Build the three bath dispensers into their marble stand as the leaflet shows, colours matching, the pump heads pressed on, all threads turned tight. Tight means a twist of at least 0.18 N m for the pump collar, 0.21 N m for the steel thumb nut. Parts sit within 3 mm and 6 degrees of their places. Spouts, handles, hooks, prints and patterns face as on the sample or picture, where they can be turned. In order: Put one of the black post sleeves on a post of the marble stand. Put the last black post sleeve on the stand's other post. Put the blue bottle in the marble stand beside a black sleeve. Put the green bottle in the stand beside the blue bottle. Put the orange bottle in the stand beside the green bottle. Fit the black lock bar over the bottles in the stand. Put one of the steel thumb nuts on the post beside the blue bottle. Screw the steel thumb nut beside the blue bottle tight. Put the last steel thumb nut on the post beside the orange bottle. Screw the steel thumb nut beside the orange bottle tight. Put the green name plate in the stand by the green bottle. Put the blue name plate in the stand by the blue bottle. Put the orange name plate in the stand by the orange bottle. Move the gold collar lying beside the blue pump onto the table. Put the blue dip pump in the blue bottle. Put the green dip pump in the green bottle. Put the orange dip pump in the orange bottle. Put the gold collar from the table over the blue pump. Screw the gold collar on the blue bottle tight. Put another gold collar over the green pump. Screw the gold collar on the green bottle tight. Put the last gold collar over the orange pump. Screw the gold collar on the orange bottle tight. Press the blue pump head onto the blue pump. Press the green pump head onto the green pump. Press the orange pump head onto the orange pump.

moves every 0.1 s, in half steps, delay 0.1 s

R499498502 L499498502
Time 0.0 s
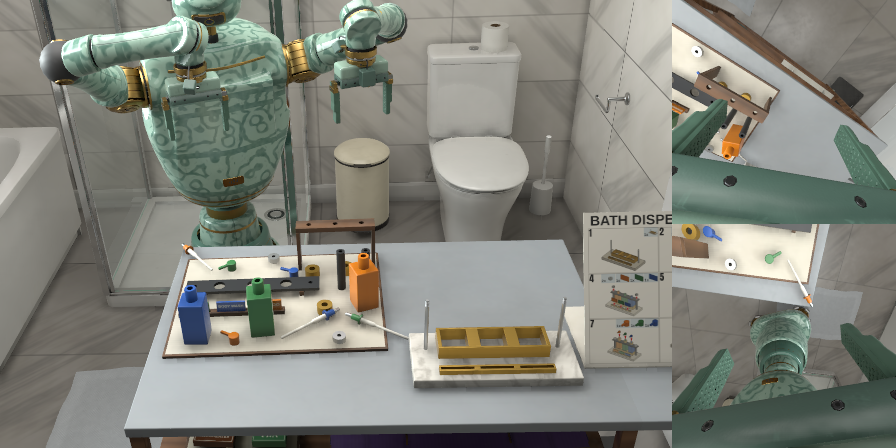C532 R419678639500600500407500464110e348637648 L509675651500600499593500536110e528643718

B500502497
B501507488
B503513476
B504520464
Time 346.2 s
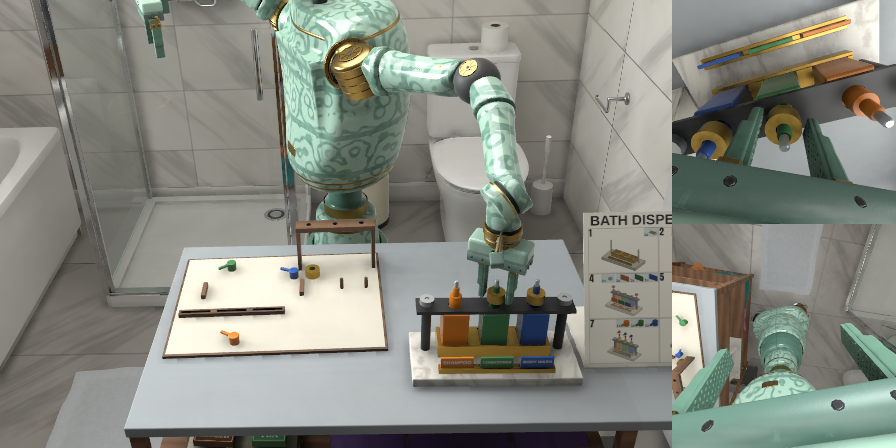C532 R383652709500600500463500593110e399608779 L569723543499600501408499539042e565639609

L499498502500380500500
L500500503500380500500
L502500501501378498500e497496500
L500500500501378498500
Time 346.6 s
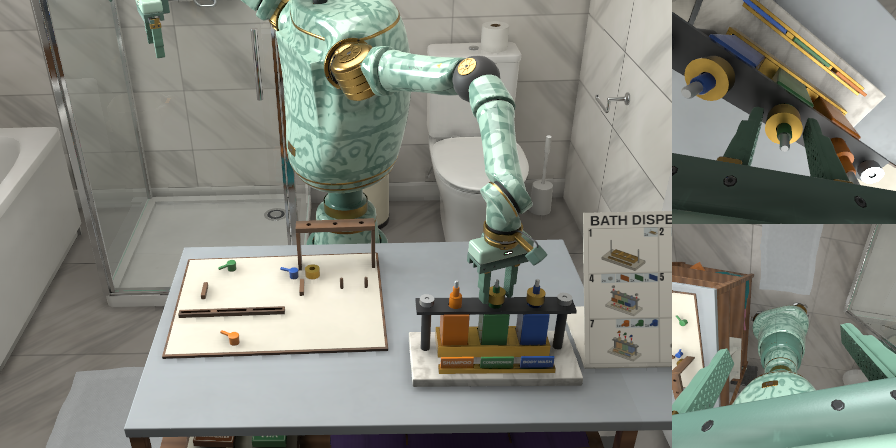C532 R383652709500600500463500593110e399608779 L569723543499600500412499453042e565638609

L500498500500380500500
L500498500500378500500
L500498500500380500500e498498499
L500500500500380500500
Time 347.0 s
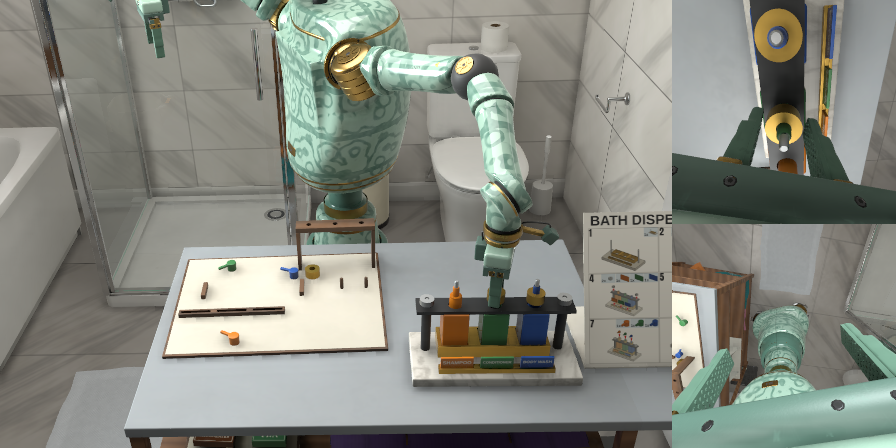C532 R383652709500600500463500593110e399608779 L569723543499600500481500402042e564637608

L500500500500380500500
L502500501501378498500
L500498503501380498500e495494497
L500498500500378500500
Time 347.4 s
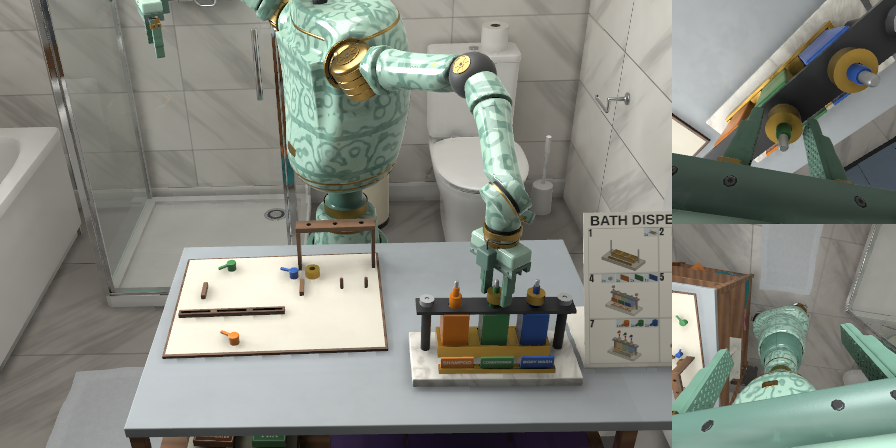C532 R383652709500600500463500593110e399608779 L569723543500600501564500423042e563636608

L500498500499394502486
L502500501500478500500
L500500503500568500500
L499500502500614500500e511512505
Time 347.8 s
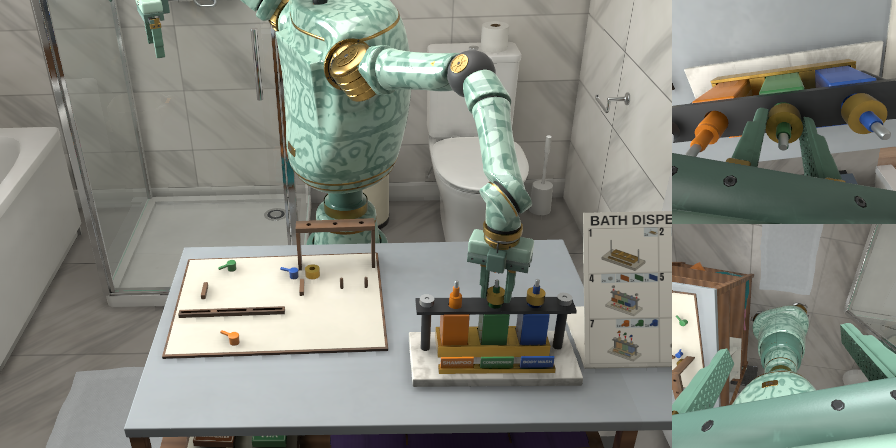C532 R383652709500600500463500593110e399608779 L569723543500600500590500455033e562635607

L499500502500622500500
L502500501500622500493
L502500501500622500504
L500500500500622500500
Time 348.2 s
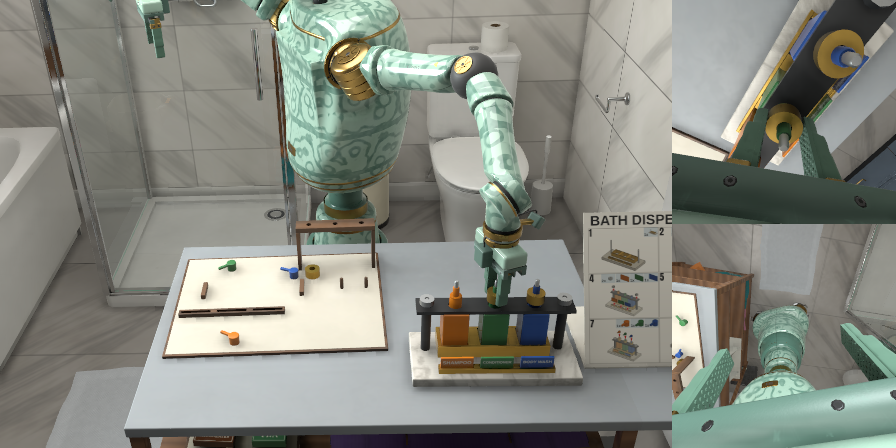C532 R383652709500600500463500593110e399608779 L569723543500600500523501403033e564636608

L500500500500624500500e507510505
L500500500499622502500
L500500500499622502500
L500500500500622500500
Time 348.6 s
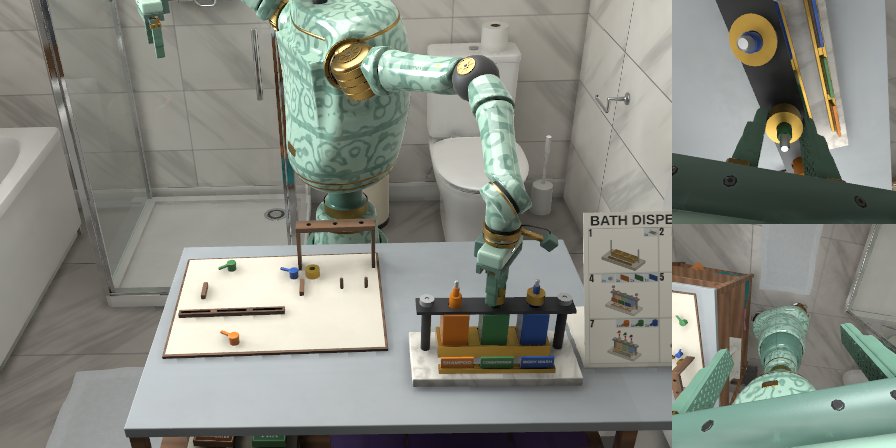C532 R383652709500600500463500593110e399608779 L569723543499600501438500421033e565638609

L500500500499620502500e505508503
L500500500499620502500
L500500500499620502500
L498500499499622502500
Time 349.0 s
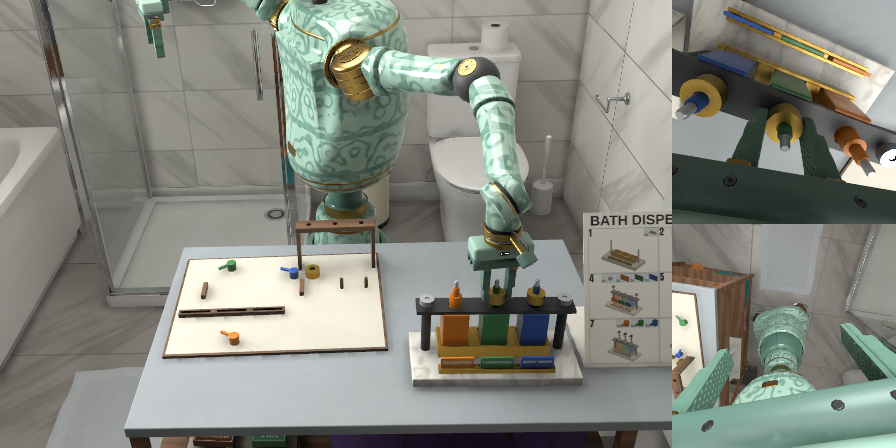C532 R383652709500600500463500593110e399608779 L569723543500600501400500498033e565639609

L498500499499622502500e507510505
L498500499499620502500
L498500499499622502500
L498500499500622503500
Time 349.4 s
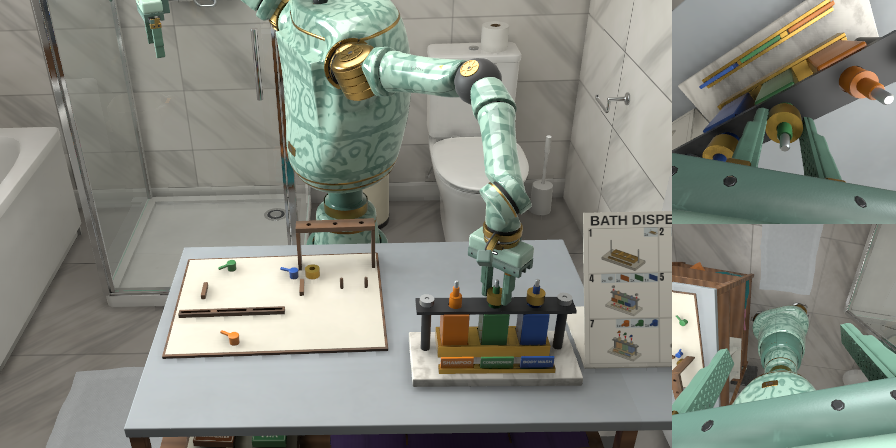C532 R383652709500600500463500593110e399608779 L569723543500600500436500577033e566640610

L497500500500622503500
L497500500500622503500e503508502
L497500500499622502500
L497500500500620500500
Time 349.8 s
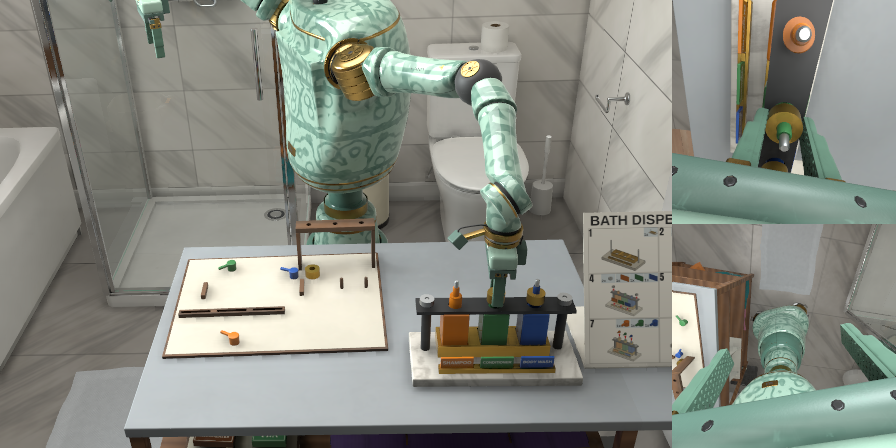C532 R383652709500600500463500593110e399608779 L569723543500600500520500598033e566640610

L497500500500614500500
L497500500500572500500
L499500502502526501500
hold
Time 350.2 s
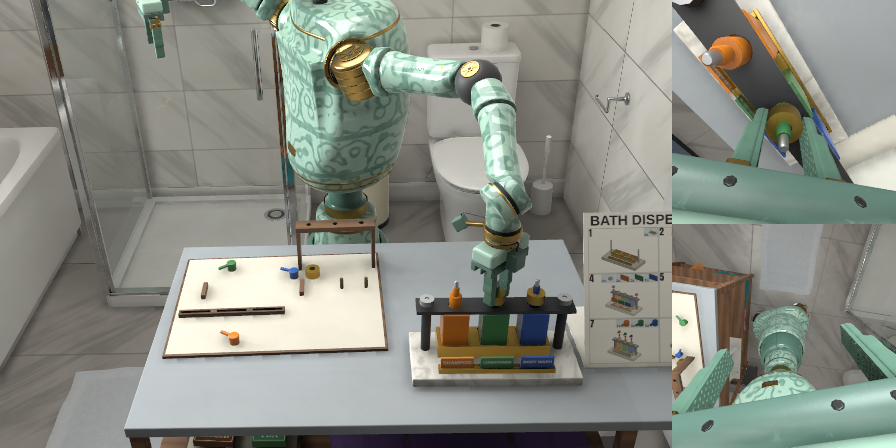C532 R383652709500600500463500593110e399608779 L569723543500600500575500566033e566640610

hold
L499500502500458500510e503504502
L499500502500414500509
L499500502500394500500
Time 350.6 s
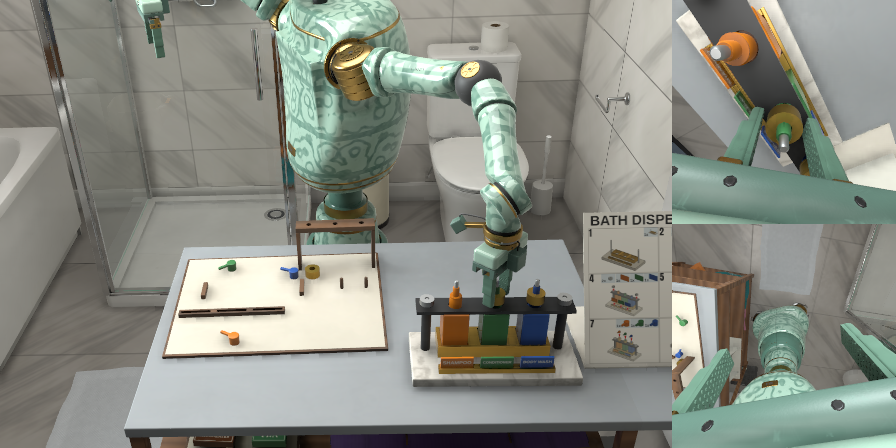C532 R383652709500600500463500593110e399608779 L569723543499600500561500580043e566641610

L500500500500396500500e500500500
L500500500500396500500
L502498501500394500500
L502498501500396500500e500498500
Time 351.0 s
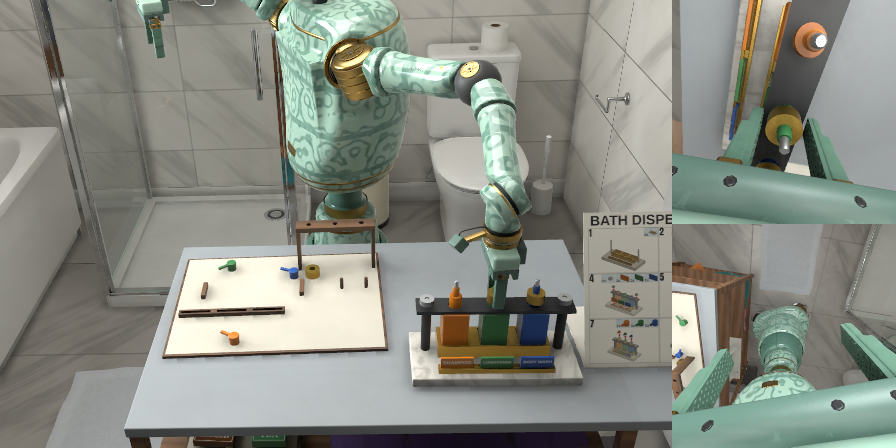C532 R383652709500600500463500593110e399608779 L569723543499600500488500599042e566641610

L500498500498396499500
L500500500500396500500
L502500501500396500500e500500500
L500500500500394500500
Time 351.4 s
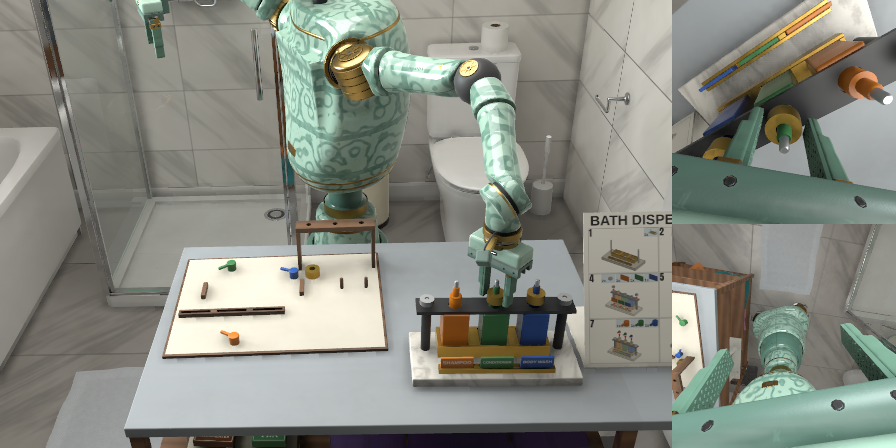C532 R383652709500600500463500593110e399608779 L569723543499600500423499563042e566640610

L500498500500394500500
L500498500500396500500
L499500502500410500486e500498500
L499500502500482500500
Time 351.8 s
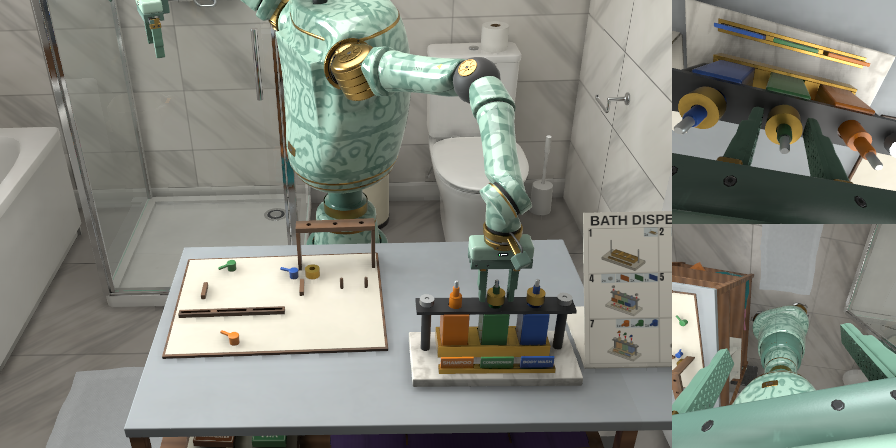C532 R383652709500600500463500593110e399608779 L569723543500600500400500493041e565639609

L499500502500562500500
L499500502500604500500
L499500502500610500493e505508503
L500500500500612500504
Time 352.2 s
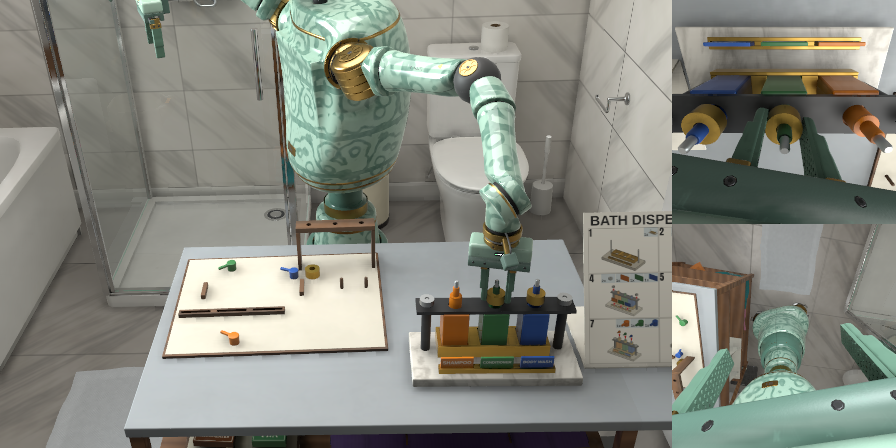C532 R383652709500600500463500593110e399608779 L569723543500600500406500535033e566639609

L500500500500610500500
L500500500500610500500
L500500500500612500500
L500500500500612500500e504506505
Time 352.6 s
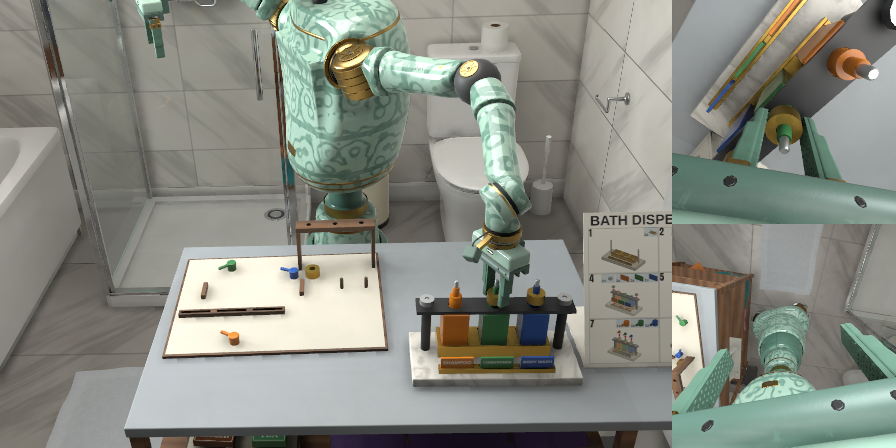C532 R383652709500600500463500593110e399608779 L569723543500600500460500592034e566640610

L502500501500612500500
L502500501500612500500
L500500500500608500500
L500500500500588500500
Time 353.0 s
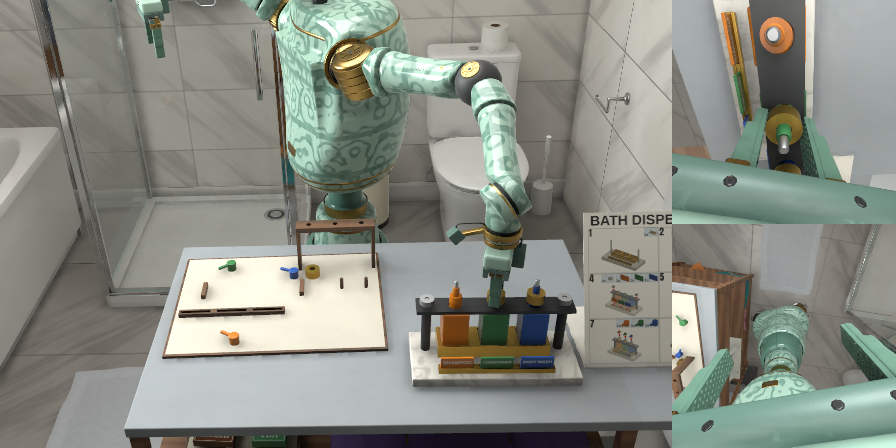C532 R383652709500600500463500593110e399608779 L569723543500600500539500592034e566641610

L500500500500566500500
L500498500500542500500e505508503
L500498500500522500500
L501498498500512500500
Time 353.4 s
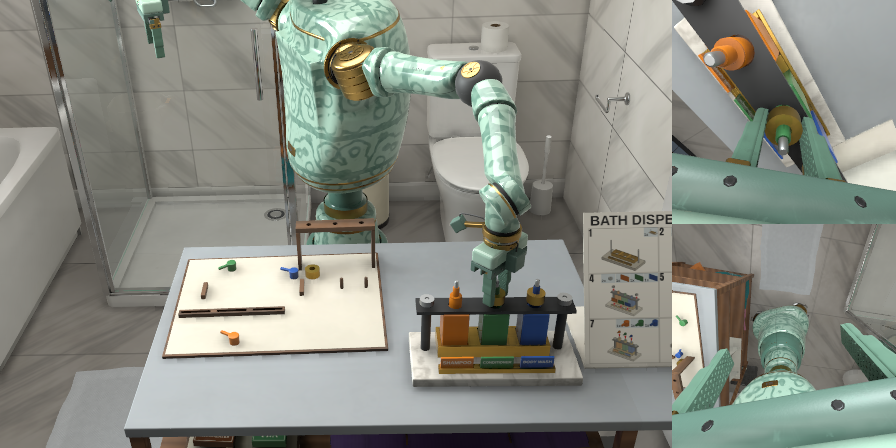C532 R383652709500600500463500593110e399608779 L569723543500600500572500569033e567641610

hold
hold
L501500498498502499510
hold
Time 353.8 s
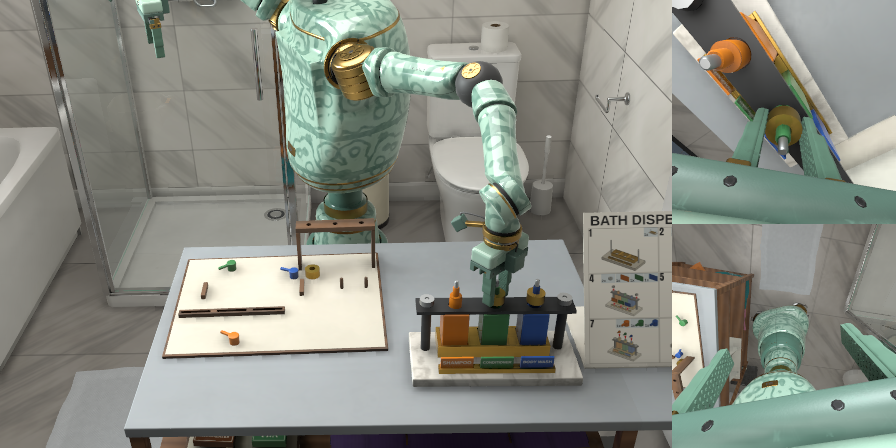C532 R383652709500600500463500593110e399608779 L569723543500600501574500567033e567642610

hold
hold
L500496503
L500482503499498502500
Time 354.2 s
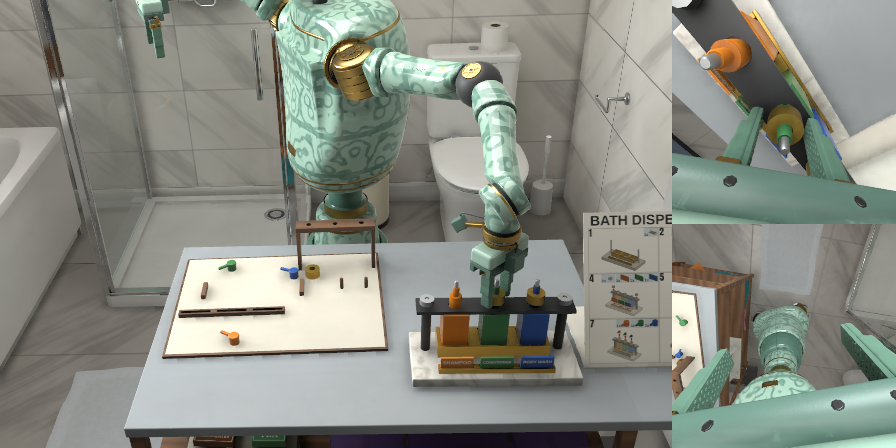C532 R383652709500600500463500593110e399608779 L569724543500600500575500566043e567642610

L500464500
L500440500500498500500
L496420502502498501497
L485410511502502501500
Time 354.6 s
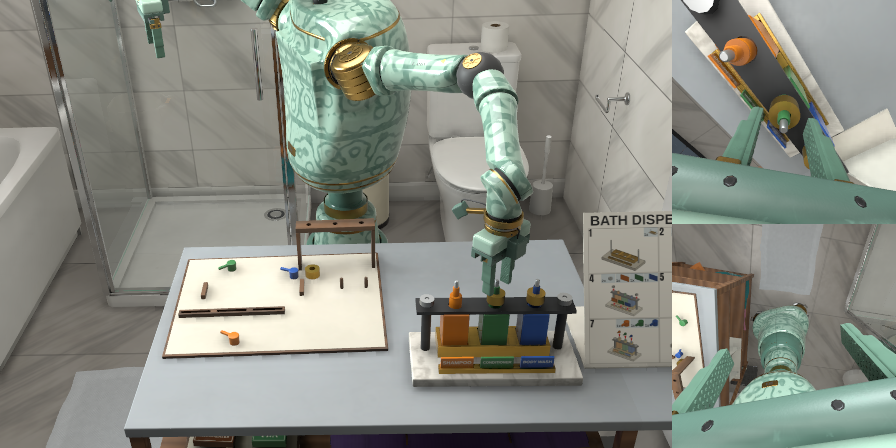C532 R383652709500600500463500593110e399608779 L569714543500600500574500567041e567638612

L468420524502506501500
L445450539503510502500
L426486553507514505500e512476531
L414516562508516506500e516494526
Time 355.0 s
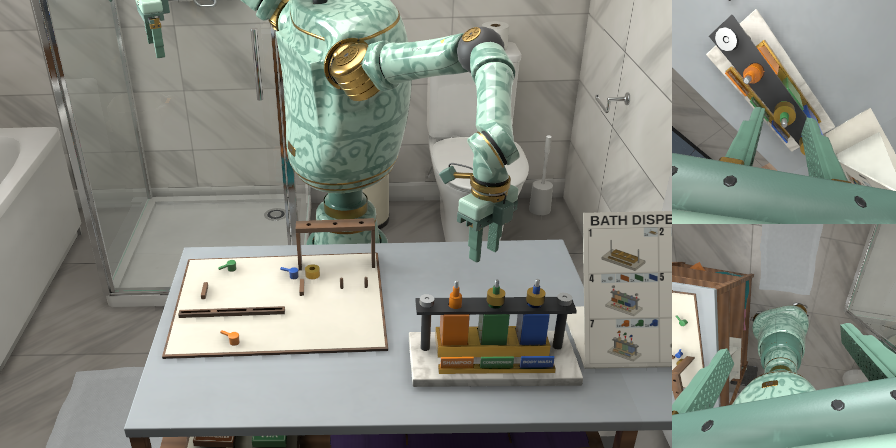C532 R383652709500600500463500593110e399608779 L560700549499600501577500563040e568627617

L410536564508516506500
L410546564505516506500
L413548563507518505500
L413546563508518506500
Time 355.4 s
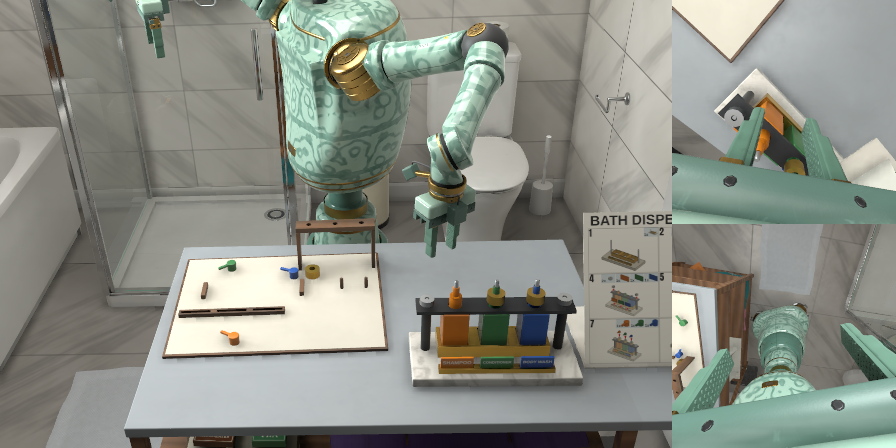C532 R383652709500600500463500593110e399608779 L542708562496600506584500554040e570626621

L410548564508518506500e498520486
L413546563508516506500e495524479
L413546563507516505500e488524472
L414546562508518503500e482524463
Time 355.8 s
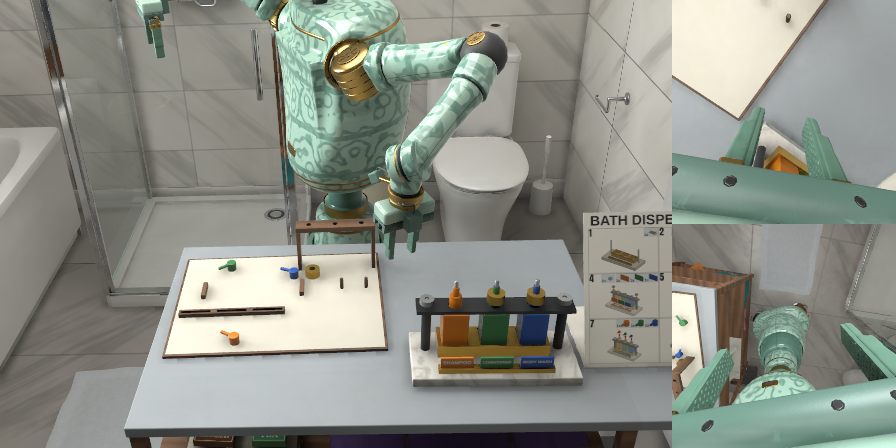C532 R383652709500600500463500593110e399608779 L524718576494599512591500542040e570629618

L413546563508518503500e475528455
L414544562508516503500e470530452
L413546563508518503500
L415546565508518503500
